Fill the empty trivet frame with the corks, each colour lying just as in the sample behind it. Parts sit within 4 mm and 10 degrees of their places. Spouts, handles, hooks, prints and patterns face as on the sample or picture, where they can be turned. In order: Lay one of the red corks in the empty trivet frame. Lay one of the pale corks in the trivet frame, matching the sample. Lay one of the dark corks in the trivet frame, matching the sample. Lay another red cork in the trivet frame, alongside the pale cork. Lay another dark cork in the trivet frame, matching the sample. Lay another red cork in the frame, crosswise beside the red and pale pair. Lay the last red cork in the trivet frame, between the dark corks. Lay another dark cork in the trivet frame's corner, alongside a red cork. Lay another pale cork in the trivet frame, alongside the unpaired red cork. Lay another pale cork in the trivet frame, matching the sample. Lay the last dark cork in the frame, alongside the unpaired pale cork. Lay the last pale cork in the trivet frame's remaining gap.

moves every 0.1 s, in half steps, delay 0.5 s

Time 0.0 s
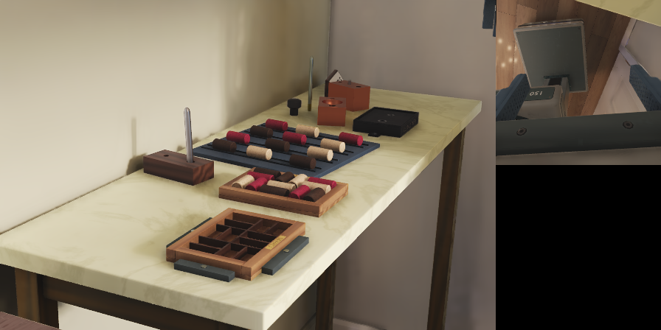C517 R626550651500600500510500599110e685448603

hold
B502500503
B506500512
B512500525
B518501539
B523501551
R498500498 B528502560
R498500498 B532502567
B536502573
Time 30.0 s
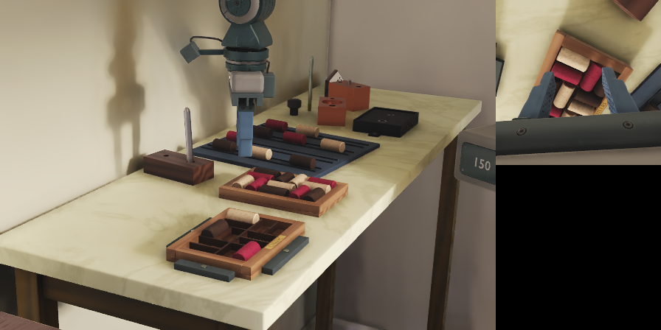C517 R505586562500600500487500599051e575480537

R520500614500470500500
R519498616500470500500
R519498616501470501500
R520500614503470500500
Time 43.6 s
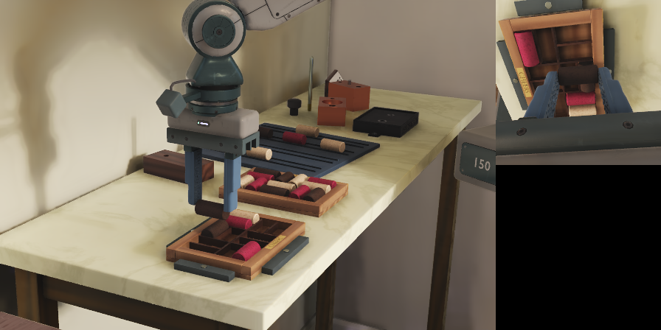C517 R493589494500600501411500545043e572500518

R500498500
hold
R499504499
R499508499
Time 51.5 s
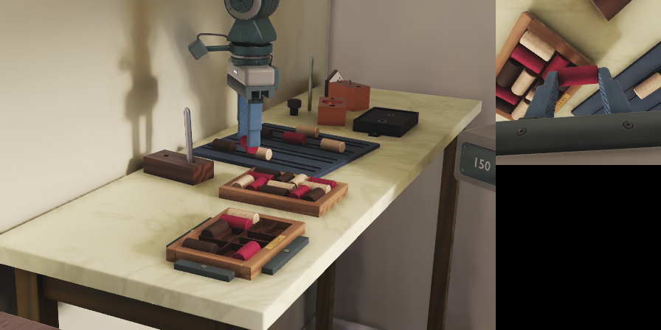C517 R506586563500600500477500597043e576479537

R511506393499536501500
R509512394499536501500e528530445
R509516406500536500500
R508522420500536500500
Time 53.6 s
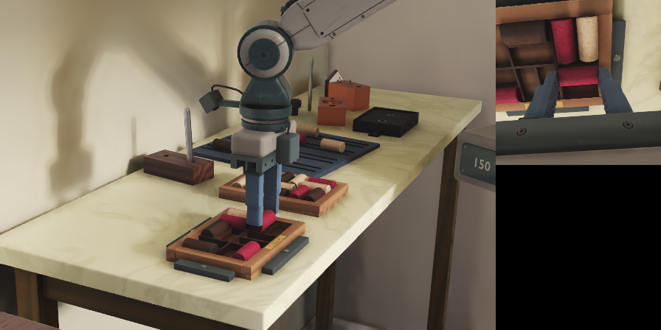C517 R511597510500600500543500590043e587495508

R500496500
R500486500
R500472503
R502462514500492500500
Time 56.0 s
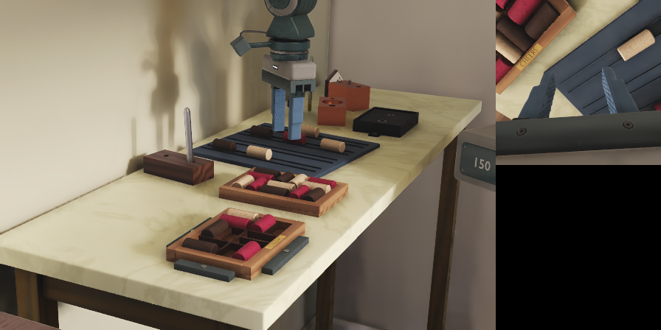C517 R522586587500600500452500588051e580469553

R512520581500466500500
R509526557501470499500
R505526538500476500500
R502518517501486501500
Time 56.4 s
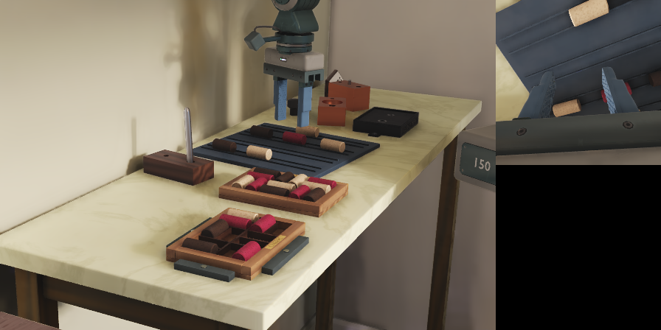C517 R526587609500600500432500573051e576470567

hold
hold
R500498500
hold
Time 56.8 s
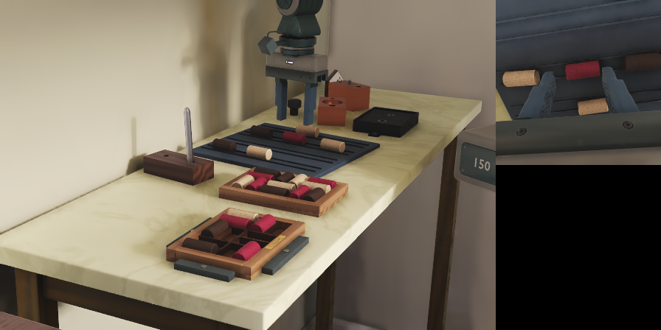C517 R528592622500600500417500556051e573472577

hold
R500512500
R500524503
R500526503
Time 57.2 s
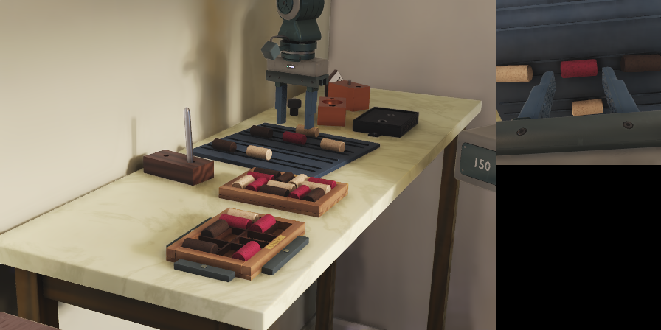C517 R528592623500600500416500555051e572472578

R500520500
R501512499500502500500
hold
hold
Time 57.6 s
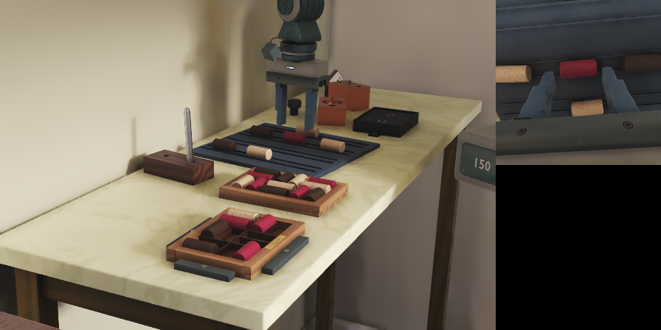C517 R528595623500600500416500555051e571474578

R500500500500500500487
hold
hold
hold
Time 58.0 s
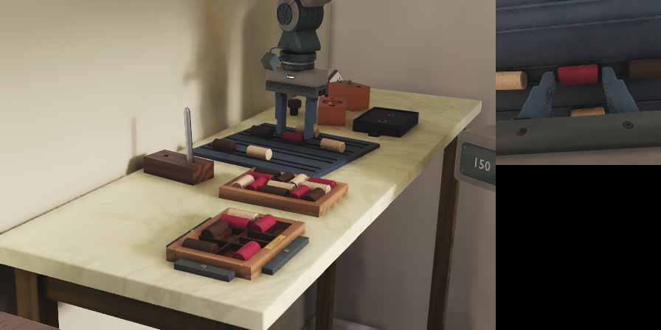C517 R528598623500600500417500555051e570475579

R500498500500500500494
R500488500
R499474499
R496462487500498500500
R493460469e520480468
R486464443500498500500e519482456
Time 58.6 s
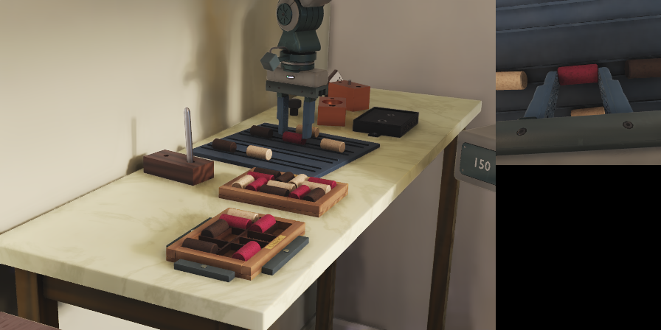C517 R528598623500600500417500555043e570475579

R481472423500498500500
R475478404500496500500
R474486394
R470492387499496499500
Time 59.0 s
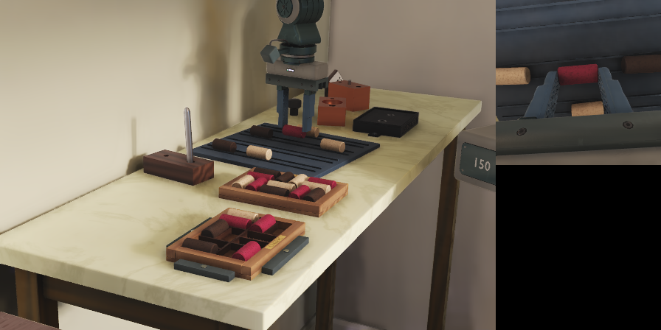C517 R527592622500600500416500555043e573472576

R470496387
R470498387500496500500
R470500387e504510439
R470500387500498500500e504514439
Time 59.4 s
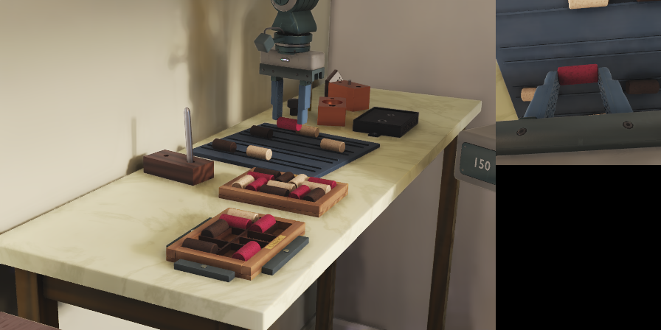C517 R523586605500600500415500553043e577469565

R470500387500498500500e503518443
R471500388500496500500e502518449
R471500388499496501500e499520449
R470500387
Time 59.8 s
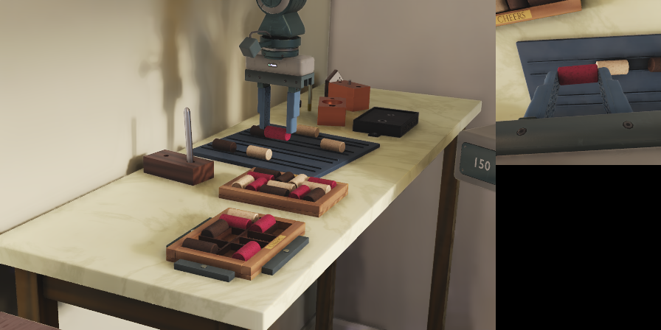C517 R517586582500600500414500551043e579470554

R470500387500498500500
R470500387500496500500
R470502387
R471502388499496501500
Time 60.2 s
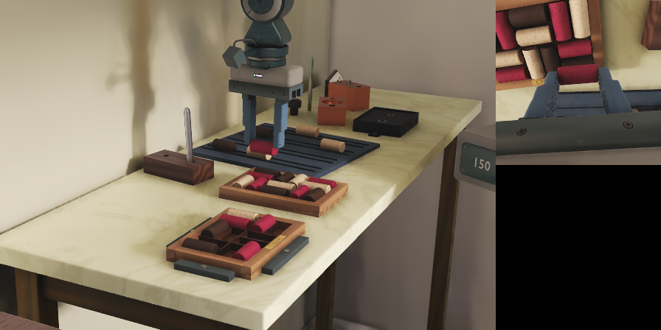C517 R511586559500600501413500550043e579474542

R471502388
R470506387
R471512388499498499500e485560454
R473518400499496499500
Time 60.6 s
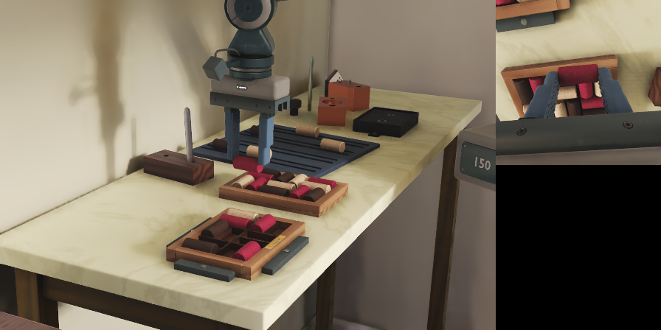C517 R504586535500600501412500548043e578480532

R478522417499496501500
R484528441499498501500
R489530461499498501500
R494522481
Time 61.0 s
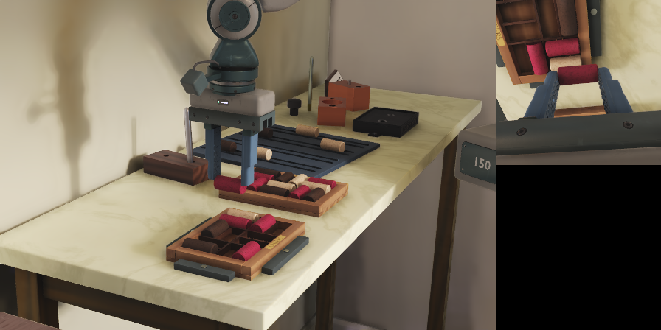C517 R498586512500600500411500546043e575490523

hold
hold
hold
R500506500
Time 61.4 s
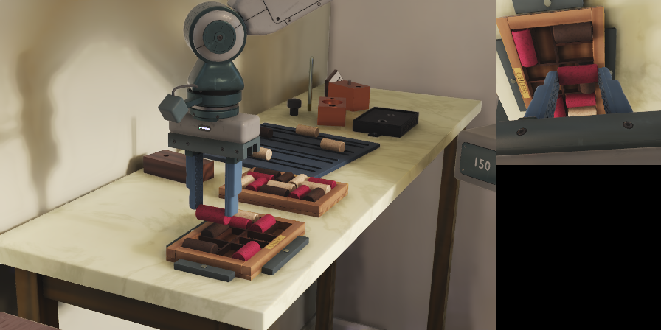C517 R494592496500600500410500544043e572500518

R500512500
R501516501
R500516503
R499514501
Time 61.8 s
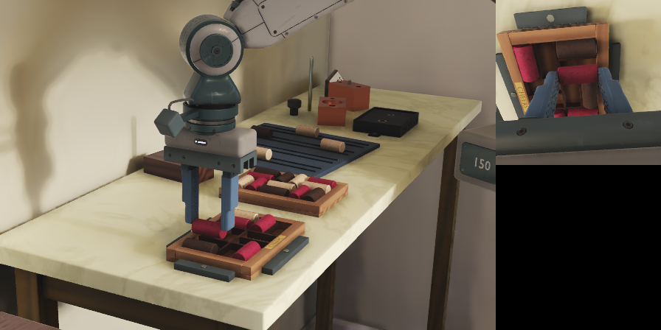C517 R493593495500600500410500544043e572501518

R500514500
R500510500
R501506501500500500510
R499500501500500500505
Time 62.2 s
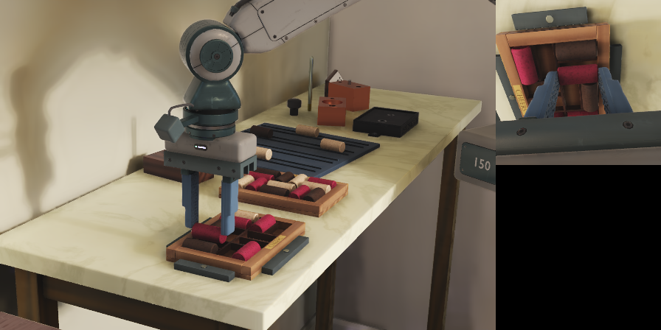C517 R493596495500600500410500544043e571502517

hold
R500500500
R500498500
R500486500
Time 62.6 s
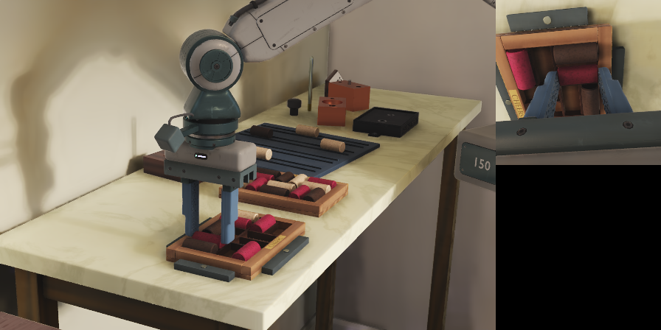C517 R493598495500600500410500544043e571503517

R500474503
R505470514500502500500
R509474530500502500503
R513476553500504500500
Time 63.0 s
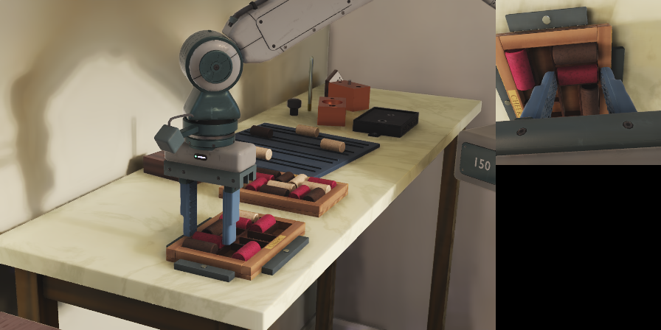C517 R493598495500600500410500544048e571503517

R518478573
R521480592501504499500e517450528
R524484603501504499500e516450532
R523486606500504500500e511452539
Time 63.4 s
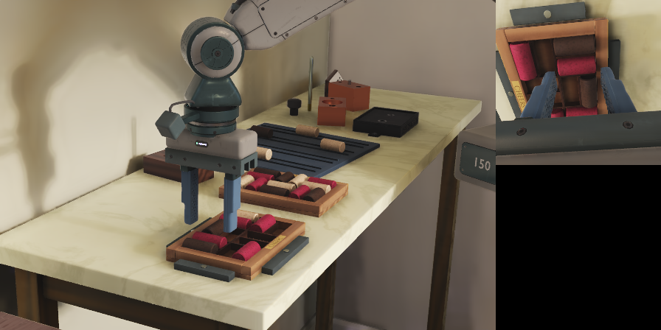C517 R494593498500600500411500545048e572499519

R521486609500504500500
R516488610500504500500
R513492610501504499500
R511494609501504499500
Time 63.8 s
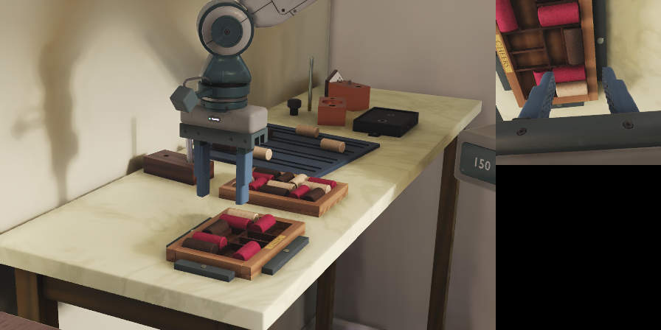C517 R499589518500600500412500547051e575489525

R506494608500504500500
R502498609500504500500
R498502610500506500500e481498542
R494506609
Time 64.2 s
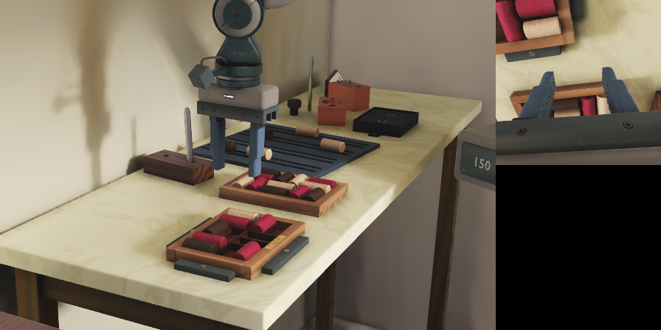C517 R502587538500600500413500550051e576480535

R489506607501504499500
R487508610501504499500
R482508608500504500500
R479510608501504501500
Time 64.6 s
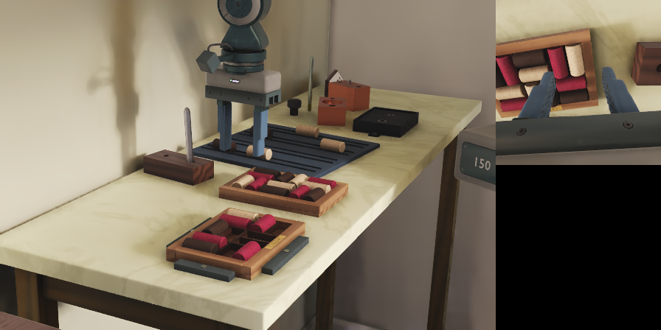C517 R503586560500600499415500552051e574477545

R478510607501504501500
R480512597500504500500
R482512581500504500500e471528540
R487516557500504500500
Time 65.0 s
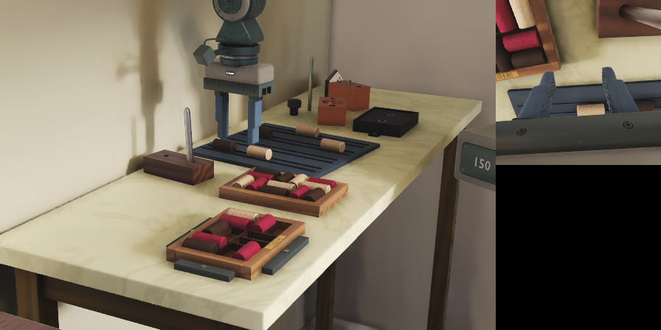C517 R500588583500600500416501555051e568480555

R490516536
R495510518501502501500
hold
hold
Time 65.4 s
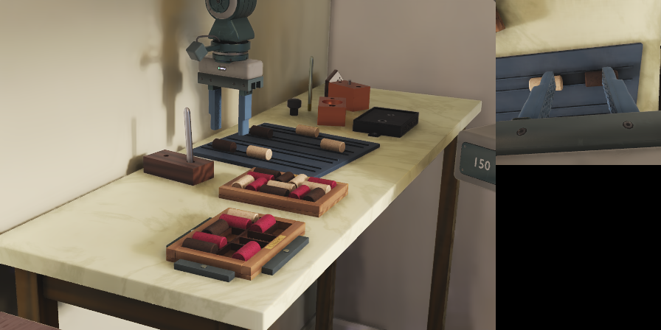C517 R496590603500600500418501557051e561485566

hold
R499512501
R497522503500498500500
R497526503
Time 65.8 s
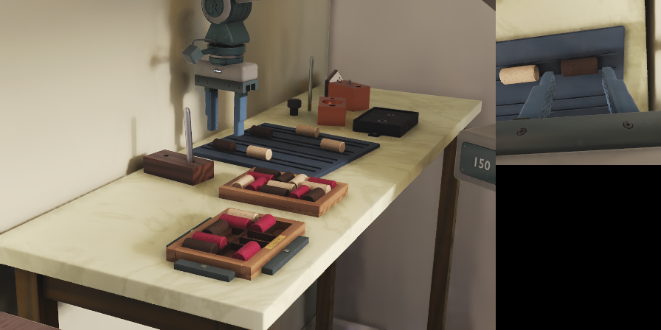C517 R495593608500600500419500558051e559487568

R499520501
R500512500
R500506497
R500502500
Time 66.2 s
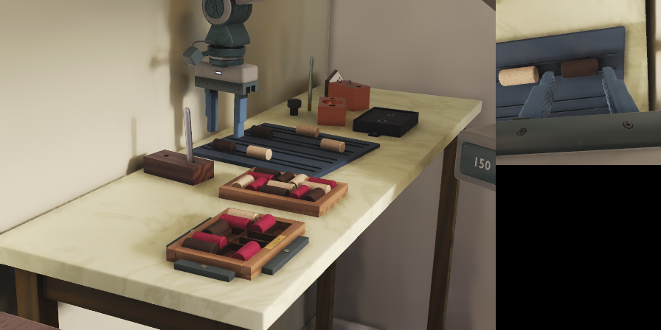C517 R495595608500600500418500558051e558489569

R501500499500500500487
R500500500
hold
hold
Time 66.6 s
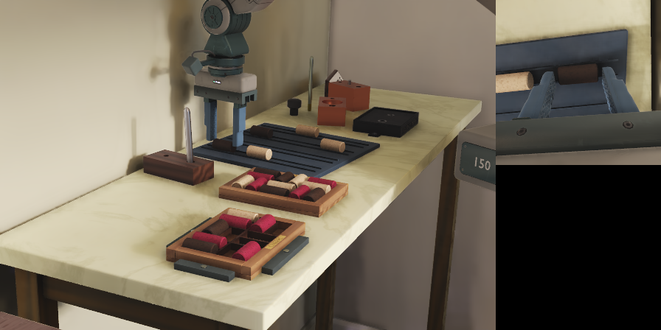C517 R494598608500600500418500558051e557490569

R500498500500500500494
R500486500
R500474497
R503462486500510500500
R508460471500520500500
